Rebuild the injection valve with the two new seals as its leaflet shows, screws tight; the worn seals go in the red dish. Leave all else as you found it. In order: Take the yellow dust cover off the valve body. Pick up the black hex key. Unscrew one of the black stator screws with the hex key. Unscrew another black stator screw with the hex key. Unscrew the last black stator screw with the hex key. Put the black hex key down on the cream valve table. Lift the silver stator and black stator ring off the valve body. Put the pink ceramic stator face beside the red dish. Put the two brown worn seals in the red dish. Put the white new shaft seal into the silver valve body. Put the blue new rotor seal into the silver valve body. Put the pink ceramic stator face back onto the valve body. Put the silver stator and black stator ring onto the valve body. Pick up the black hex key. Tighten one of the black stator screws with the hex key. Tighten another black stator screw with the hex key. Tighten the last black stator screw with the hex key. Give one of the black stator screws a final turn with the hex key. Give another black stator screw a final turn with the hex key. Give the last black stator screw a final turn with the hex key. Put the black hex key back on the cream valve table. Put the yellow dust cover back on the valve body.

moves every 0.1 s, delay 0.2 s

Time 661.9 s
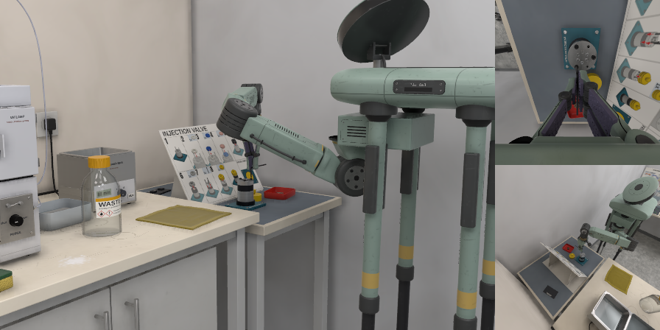C509 R505579750503600504419500559003e493532660

R500503500
hold
hold
R503500498500522500500
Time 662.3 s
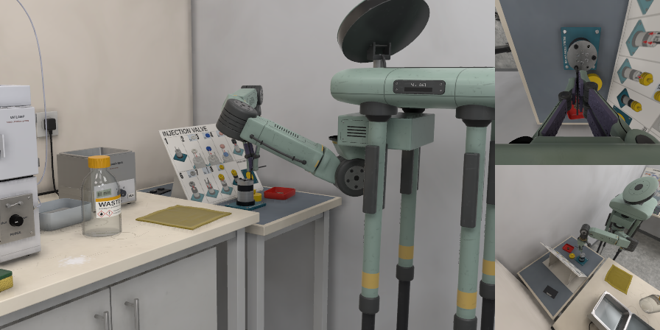C509 R505581750502600503419500559003e492532660

R505500495500544500500
R505500494500553500500
R504500493500553500500e491522505
R502500493500555500500
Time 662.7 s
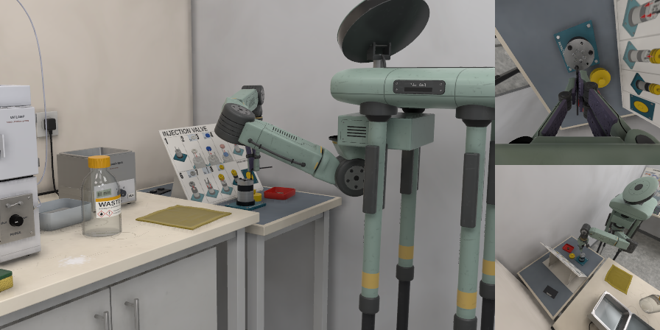C509 R507581749504600502458500591003e490537660

R501500493500555500500e496511502
R499501493500555500500e499503500
R498501494500554500500e501497498
R497501494500555500500e501498498
